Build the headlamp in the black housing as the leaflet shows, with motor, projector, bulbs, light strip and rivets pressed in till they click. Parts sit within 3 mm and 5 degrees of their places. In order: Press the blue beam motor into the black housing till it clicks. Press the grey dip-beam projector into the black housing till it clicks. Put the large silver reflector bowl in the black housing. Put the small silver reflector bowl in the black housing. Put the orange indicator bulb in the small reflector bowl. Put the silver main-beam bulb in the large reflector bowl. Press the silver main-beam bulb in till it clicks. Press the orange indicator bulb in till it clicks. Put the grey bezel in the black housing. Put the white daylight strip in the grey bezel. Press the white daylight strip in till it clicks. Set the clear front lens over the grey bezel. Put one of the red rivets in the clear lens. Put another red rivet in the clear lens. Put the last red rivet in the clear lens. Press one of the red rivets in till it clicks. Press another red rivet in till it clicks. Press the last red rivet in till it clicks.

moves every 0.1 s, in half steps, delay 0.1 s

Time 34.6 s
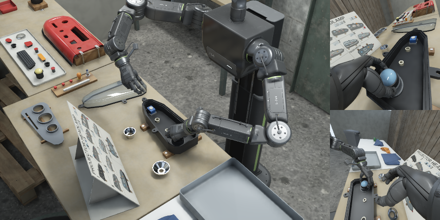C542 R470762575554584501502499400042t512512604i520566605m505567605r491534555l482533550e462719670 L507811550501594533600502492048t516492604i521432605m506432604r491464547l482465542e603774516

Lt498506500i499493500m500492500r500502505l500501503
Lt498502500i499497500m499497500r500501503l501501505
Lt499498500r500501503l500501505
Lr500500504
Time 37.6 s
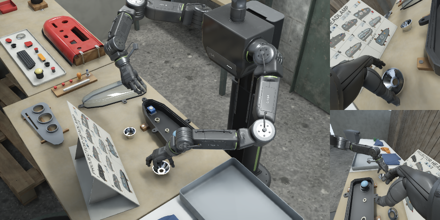C542 R470762575554584501502499400042t512512604i520566605m505567605r491534555l482533550e462719670 L490815514500600500599500486081t513510603i520412604m505412605r491466555l482467550e587770514

L500524502
L502518502t500494501i500505501m500504500
L502510502500498500500t500491501i500508501m500506500
L502506502
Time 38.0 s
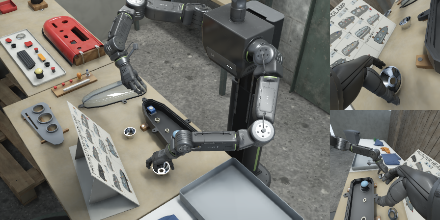C542 R470762575554584501502499400042t512512604i520566605m505567605r491534555l482533550e462719670 L489819514500600500599500486081t513507604i520414605m505414605r491466555l482467550e586772515

Lt500494500i500505500m500506500
Lt500495500i500504500m500506500
Lt500495500i500505500m500506500
Lt500499500i500499500m500502500
Lt500492501i500503501m500503501l500500499
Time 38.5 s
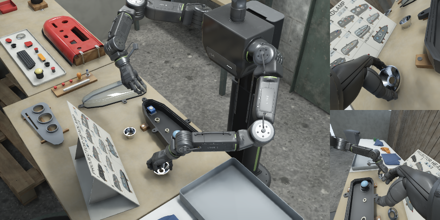C542 R470762575554584501502499400042t512512604i520566605m505567605r491534555l482533550e462719670 L489820514500600500599500487067t513500604i520421605m505421605r491466555l482467550e586772516

Lt500484501i500506501m500506500r500500498l500500498
Lt501478500i499510501m500509500
Lm500510499r500500498l501500498
Lt501481499r500500498l501500498
Li500510500r500500498
Lr500500498l500500498
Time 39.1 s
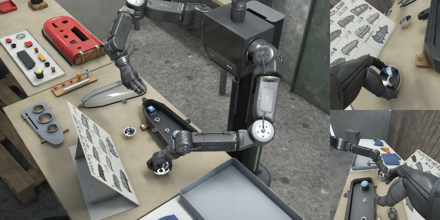C542 R470762575554584501502499400042t512512604i520566605m505567605r491534555l482533550e462719670 L490820514500600500599500487065t513498605i519421606m505421605r491466553l483467548e586772516

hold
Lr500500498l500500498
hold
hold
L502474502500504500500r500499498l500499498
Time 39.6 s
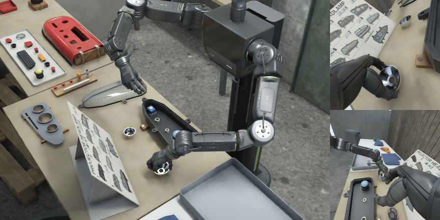C542 R470762575554584501502499400042t512512604i520566605m505567605r491534555l482533550e462719670 L490820514500600500599500487065t513498604i520421605m505421605r492466550l482467545e586772516

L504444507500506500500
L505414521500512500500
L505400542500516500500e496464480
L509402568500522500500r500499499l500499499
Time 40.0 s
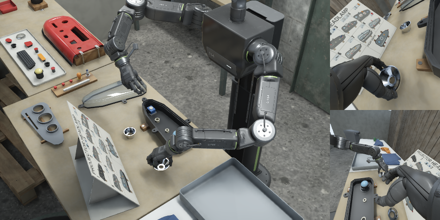C542 R470762575554584501502499400042t512512604i520566605m505567605r491534555l482533550e462719670 L490812515500600500599500483065t513498604i520421605m505421605r492465548l482466544e587770514

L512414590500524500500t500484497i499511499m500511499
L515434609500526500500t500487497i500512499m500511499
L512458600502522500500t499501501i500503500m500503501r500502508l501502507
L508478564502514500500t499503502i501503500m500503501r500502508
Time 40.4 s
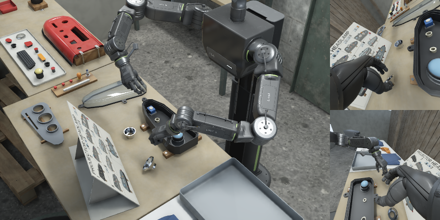C542 R470762575554584501503499400042t512512604i520566605m505567605r491534555l482533550e462719670 L491796530500600499595500470024t513474602i519437605m505436604r492464547l482465543e586765512

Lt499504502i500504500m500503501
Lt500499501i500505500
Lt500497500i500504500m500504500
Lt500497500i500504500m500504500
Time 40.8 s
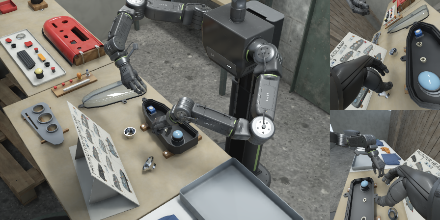C542 R470762575554584501502499400042t512512604i520566605m505567605r491534555l482533550e462719670 L492794537500600500593500464023t513476604i520442605m505440605r492466555l482468550e584765512

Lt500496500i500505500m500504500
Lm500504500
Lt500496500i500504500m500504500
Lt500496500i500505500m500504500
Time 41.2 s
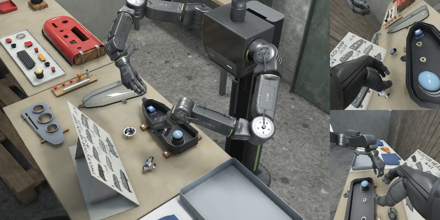C542 R470762575554584501502499400042t512512604i520566605m505567605r491534555l482533550e462719670 L492794537500600500593500464014t513472604i520447605m505445605r492466555l482468550e584765512

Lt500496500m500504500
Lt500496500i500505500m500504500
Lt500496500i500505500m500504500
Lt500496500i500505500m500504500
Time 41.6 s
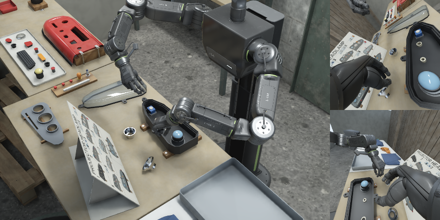C542 R470762575554584501502499400042t512512604i520566605m505567605r491534555l482533550e462719670 L492794537500600500593500464005t513468605i520451605m505450605r492466555l482468550e584765512

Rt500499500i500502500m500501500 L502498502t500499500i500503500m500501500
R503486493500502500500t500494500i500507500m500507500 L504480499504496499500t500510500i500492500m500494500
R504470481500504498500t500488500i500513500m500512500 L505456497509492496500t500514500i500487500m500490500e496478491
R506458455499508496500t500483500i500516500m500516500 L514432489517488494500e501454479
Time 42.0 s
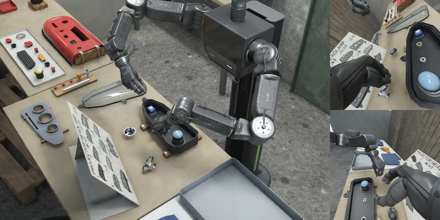C542 R470761575554584501502499400045t512511604i520568605m505568605r491534555l482533550e462719670 L492793537500600501594500465001t513467605i520455606m505451605r492466555l482468550e584765512

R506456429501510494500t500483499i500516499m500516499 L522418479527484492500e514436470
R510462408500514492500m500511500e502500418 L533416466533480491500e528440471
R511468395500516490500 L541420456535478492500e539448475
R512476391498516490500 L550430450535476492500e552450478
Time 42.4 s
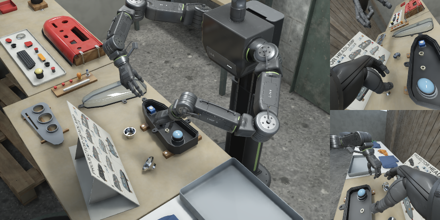C542 R471754564557582498497500400081t512492604i520587605m505587605r491534555l482533550e462716660 L495780534504599515597500474024t513479605i520443606m505443605r492466555l482468550e587755507

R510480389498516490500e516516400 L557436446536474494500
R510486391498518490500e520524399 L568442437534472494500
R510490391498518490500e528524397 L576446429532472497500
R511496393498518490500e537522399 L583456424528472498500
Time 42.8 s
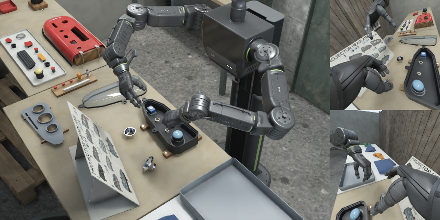C542 R472750543562578492487500401081t512490603i520588604m505588606r491534555l482533550e465718643 L505768525503593537599501490024t513479605i520442606m505443605r492466555l482468550e599748504

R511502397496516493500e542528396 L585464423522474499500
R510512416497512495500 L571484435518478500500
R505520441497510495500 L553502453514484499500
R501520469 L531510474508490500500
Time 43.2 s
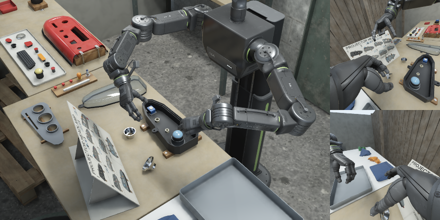C542 R474750524565574486478500402081t512490603i520588604m505588606r491534555l482533550e472722625 L520761512496586551600501506024t513479605i520442606m505443605r492466555l482468550e615743505

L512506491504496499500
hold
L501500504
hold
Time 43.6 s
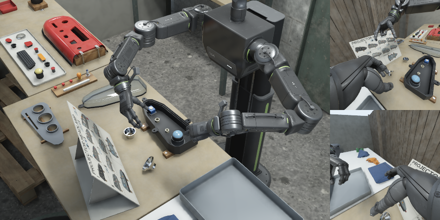C542 R474753520566573483476500403081t512490603i520588604m505588606r491534555l482533550e474725621 L523762508494584554599500511024t513479605i520442606m505443605r492466555l482468550e619742506

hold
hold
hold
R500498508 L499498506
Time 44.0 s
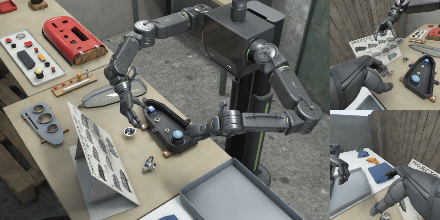C542 R475753520566573483476500403081t512490603i520588604m505588606r491534555l482533550e474725621 L523763508494584554599500511024t513479605i520442606m505443605r492466555l482468550e619742506

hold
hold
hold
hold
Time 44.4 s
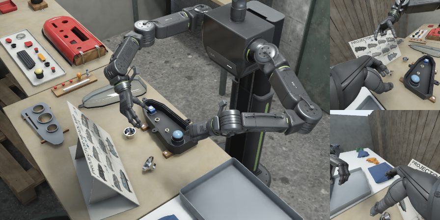C542 R474753520566573483476500403081t512490603i520588604m505588606r491534555l482533550e474725622 L523763508494584554599500511024t513479605i520442606m505443605r492466555l482468550e619742506

R501500504 L501500504
R501508504e505510495 L499508504e496512499
R501520504e505524495 L499520504e496524499
R501536504e503540495 L500536502e496540499
R501548504e503550495 L500548502e498548500
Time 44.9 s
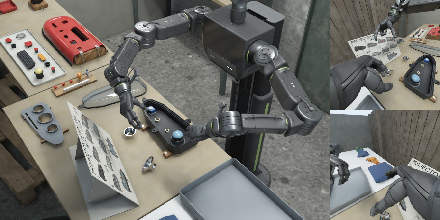C542 R474755520566573483476500403081t512490603i520588604m505588606r491534555l482533550e474726622 L523765509494584554599500511024t513479605i520442606m505443605r492466555l482468550e619744506

R503558503e501558496 L500558502e498554500
R503556503e503556495 L501556504e498552500
R501550504e503552495 L501550504e498552500
R501544506e503548495 L501544504e496548499
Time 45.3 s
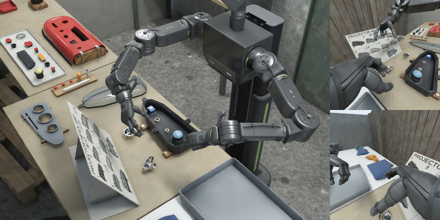C542 R474766520566573483476500403081t512490603i520588604m505588606r491534555l482533550e474736622 L523776508494584554599500511024t513479605i520442606m505443605r492466555l482468550e619752506

R501546506e503550495 L501546504e496552499
R501548504e503554495 L501548504e496554499
R501548504e503554495 L500548502e496554499
R501550504e503554495 L500550502e496554499
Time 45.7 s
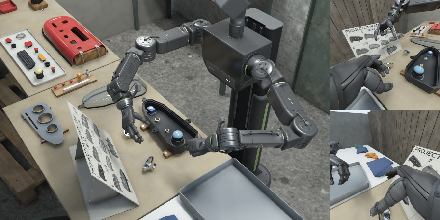C542 R474774520566573483476500403081t512490603i520588604m505588606r491534555l482533550e474744622 L523784508494584554599500511024t513479605i520442606m505443605r492466555l482468550e619761506

R501550504e503554495 L500550502e496554499
R501550504e503554495 L501550504e498554500
R503546503e503550495 L501546504e496550499
R503540503e503548495 L501540504e496550499
